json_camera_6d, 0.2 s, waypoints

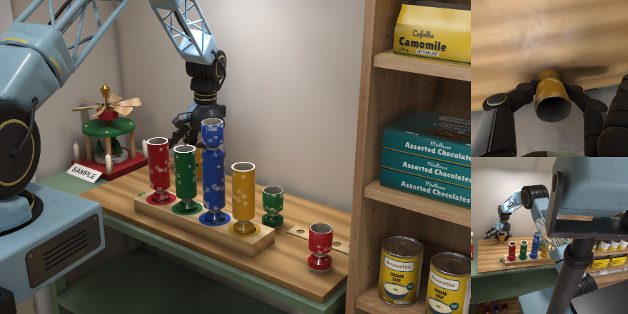R -86 13 1701, -4 90 43, -63 -36 69, 32, tips 0 -29 176, 30 124 157, 0 26 178, -30 125 157. Camera 717, -1 -93 -38
{"arm": {"position": [-0.086, 0.013, 1.701], "rotation": [-0.776, 0.243, -0.582, -0.629, -0.360, 0.689], "gripper": 0.032, "thumb": [0.000, -0.029, 0.176], "index": [0.030, 0.124, 0.157], "middle": [0.000, 0.026, 0.178], "ring": [-0.030, 0.125, 0.157]}}

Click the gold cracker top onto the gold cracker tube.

{"arm": {"position": [-0.086, 0.014, 1.701], "rotation": [-0.776, 0.244, -0.581, -0.629, -0.361, 0.688], "gripper": 0.016, "thumb": [0.000, -0.026, 0.175], "index": [0.030, 0.119, 0.161], "middle": [0.000, 0.020, 0.176], "ring": [-0.030, 0.118, 0.163]}}
